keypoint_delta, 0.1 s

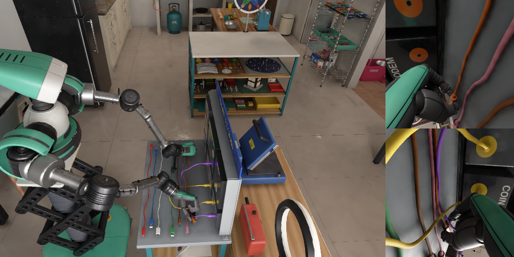R 19 1048 670, 25 65 -72, 95 0 32, 3, tips 15 34 125, 16 61 125, 6 44 74, -10 40 66, -22 39 60. L -5 1048 1101, -5 64 76, -100 0 -7, 4, tips 15 -33 125, 15 -61 126, 6 -44 74, -10 -40 66, -21 -39 59. Base. Camera 1840, 1 62 78, 100 -2 0

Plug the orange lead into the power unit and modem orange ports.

R501502500503499501494499498t501505500i501496500m500500500r500500500l500500500 L499502500505501500496501499t500495500i501508499m500500499r500500499l501500499 B500500500
